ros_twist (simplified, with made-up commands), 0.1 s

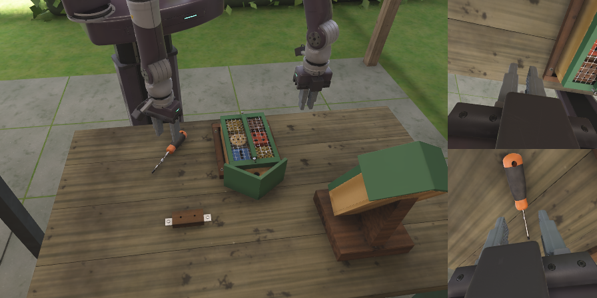R 313 -110 85, 1 1 -100, 84 54 1, 48. L 480 283 153, -1 0 -100, -40 -92 0, 17. Base. Camera 1026 -342 763, -60 36 -71, 52 86 0

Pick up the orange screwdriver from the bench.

right_twist: {linear: {x: -0.001, y: 0.000, z: -0.057}, angular: {x: 0.00, y: 0.00, z: 0.00}}
right_gripper: {position: 0.048}
left_twist: {linear: {x: 0.000, y: 0.000, z: 0.000}, angular: {x: 0.00, y: 0.00, z: 0.00}}
left_gripper: {position: 0.016}
cmd_vel: {linear: {x: 0.000, y: 0.000}, angular: {z: 0.00}}
